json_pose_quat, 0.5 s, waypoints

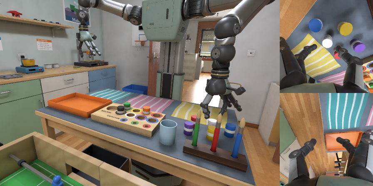R 479 -338 270, 1 1 -100, -15 99 1, 56, tips 0 -38 145, 23 99 132, 0 36 147, -23 99 132. L 456 465 77, -4 3 -100, 82 -57 -5, 51, tips 0 35 145, 23 -103 129, 0 -34 147, -23 -103 129. Base. Camera 1072 542 318, -77 -56 -29, -59 80 2
{"right": {"position": [0.479, -0.338, 0.270], "rotation": [0.003, -0.076, 0.997, 0.003], "gripper": 0.056, "thumb": [0.000, -0.038, 0.145], "index": [0.023, 0.099, 0.132], "middle": [0.000, 0.036, 0.147], "ring": [-0.023, 0.099, 0.132]}, "left": {"position": [0.456, 0.465, 0.077], "rotation": [0.025, -0.887, -0.460, 0.009], "gripper": 0.051, "thumb": [0.000, 0.035, 0.145], "index": [0.023, -0.103, 0.129], "middle": [0.000, -0.034, 0.147], "ring": [-0.023, -0.103, 0.129]}, "base": [0.000, 0.000, 0.000]}

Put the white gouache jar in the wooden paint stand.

{"right": {"index": [0.023, 0.103, 0.128], "ring": [-0.023, 0.103, 0.128]}, "left": {"position": [0.457, 0.464, 0.045], "rotation": [0.024, -0.887, -0.461, 0.008], "gripper": 0.052, "thumb": [0.000, 0.036, 0.145], "middle": [0.000, -0.034, 0.146]}}
